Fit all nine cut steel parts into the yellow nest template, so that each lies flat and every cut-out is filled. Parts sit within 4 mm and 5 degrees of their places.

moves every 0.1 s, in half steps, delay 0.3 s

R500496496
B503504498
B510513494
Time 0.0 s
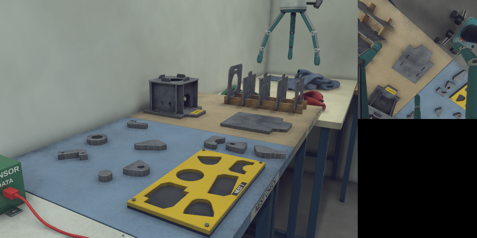C516 R588528506500600500463500407175t500404700i583548700m417548700e679463499

B519526488
B527537484
B532543481
B533543481
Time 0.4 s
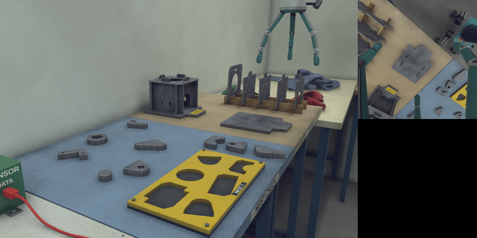C516 R585529505500600499461499408175t500404700i583548700m417548700e675463495

B530538482
B524529486
B515517491
hold
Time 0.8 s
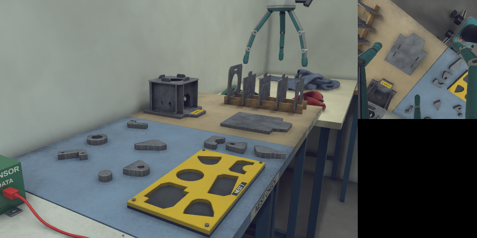C516 R571527492500600500456500410175t500404700i583548700m417548700e662463480

hold
R508502508
hold
hold
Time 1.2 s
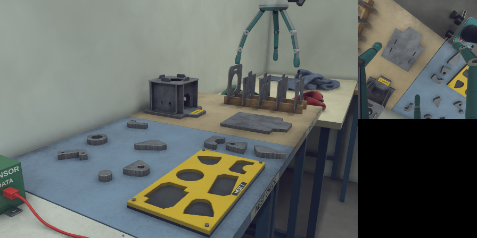C516 R569528491500600500455500411175t500404700i583548700m417548700e660463476

hold
hold
hold
hold
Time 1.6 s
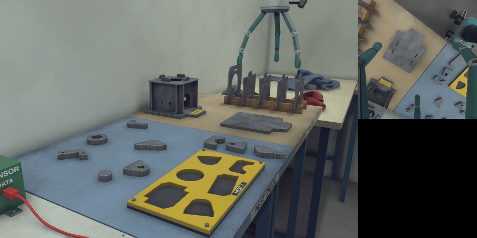C516 R570528492500600500455500411175t500404700i583548700m417548700e660463477

hold
Rt500504500i497498500m503498500
Ri495497501m505497501
Rt500520505i483490505m517490505
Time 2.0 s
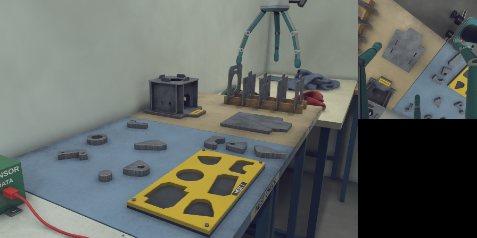C516 R569528491500600500455500411175t500404700i583548700m417548700e659463477

Rt500520505i483490505m517490505
Rt500520504i483490504m517490504
Rt500520503i483490503m517490503
Rt500520502i483490502m517490502
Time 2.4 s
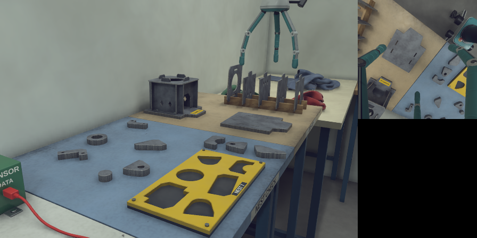C516 R569528492500600500455500411142t500423704i567539704m433539704e659463477

Rt500518501i483490501m517490501
Rt500512499i487493500m513493500
Rt500509499i490495499m510495499
Rt500508498i493496498m507496498
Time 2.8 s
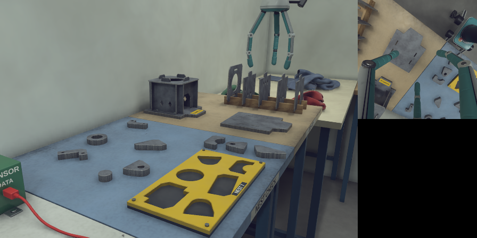C516 R569528492500600500455500411091t500449707i546526707m454526707e659463477

Rt500507498i495497498m505497498
Rt500507498i495497498m505497498
Rt500507498i495497498m505497498
Rt500507497i495497497m505497497
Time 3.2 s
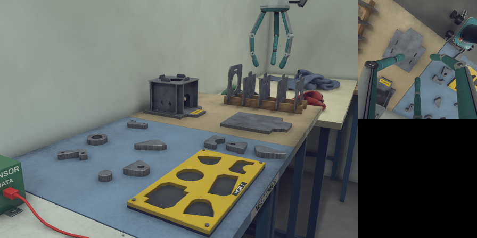C516 R569528492500600500455500411065t500461705i534520705m466520705e659463477

R500496496t500506497i495497497m505497497
R500494492t500505497i495497497m505497497
Ri496498498m504498498
hold
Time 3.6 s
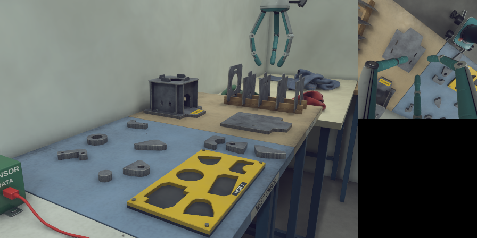C516 R569528492500600500455500411048t500471701i527516701m473516701e659463477

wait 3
R496498496
R492504498500502504500
R482512501498504506500
R472520501499504510500
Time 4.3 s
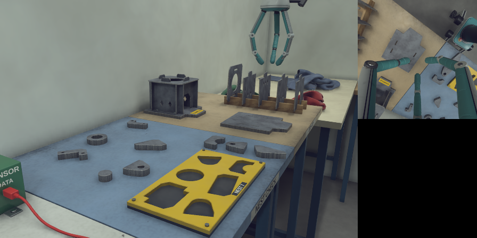C516 R569528491500600500455500411041t500474699i523514699m477514699e659463477

R462530502497506514500e498522508
R450538505497508518500e497528510
R438546505495510524500e495534512
R426552504495512526500e493538514
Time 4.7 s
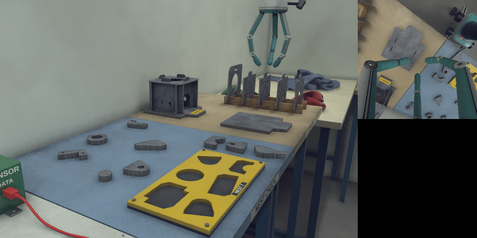C516 R567530491497600499454498411041t500474699i523514699m477514699e659464478

R414558502494512530500e489542517
R404564499492512534500e487546517
R394566493492512536500e481550519
R385568486490512539500e479550519
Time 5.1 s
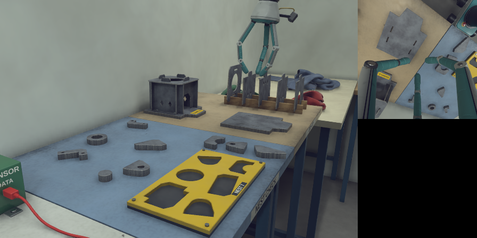C516 R555538493484599497449489415041t500474699i523514699m477514699e657472481

R377566476488510543500e471556522
R368566465486508545500e467558522
R361562451484506547500
R360558433480504547500
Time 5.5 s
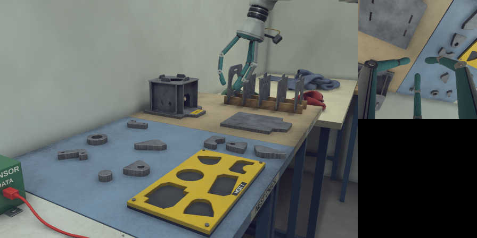C516 R539548492467594494447476418041t500474699i523514699m477514699e654479484

R359552413478500549500e449562521
R362544393477496551500e441562519
R367532371473490551500e433554519
R374518348471484554500e423552518
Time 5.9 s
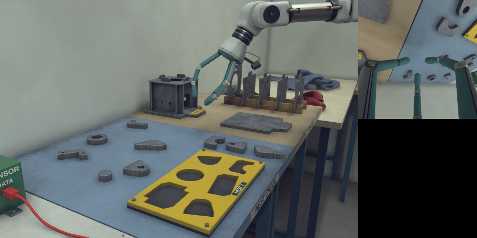C516 R512558484442580486454454424041t500474699i523514699m477514699e644492488

R379498334471476556500e415552516
R385468322477468561500e403550513
R385430320488456571500
R389390319504446580500e372532509
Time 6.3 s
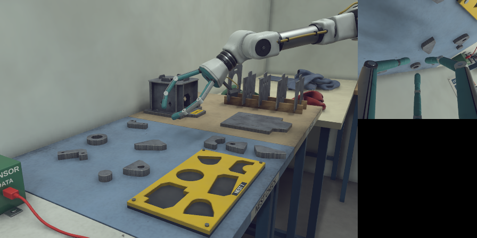C516 R489562463424558472474432431041t500474699i523514699m477514699e632502492

R399362327520440587500e366518505
R419352332533436588500e364506499
R443354335545434590500e363494493
R468372335553432587500e365484487
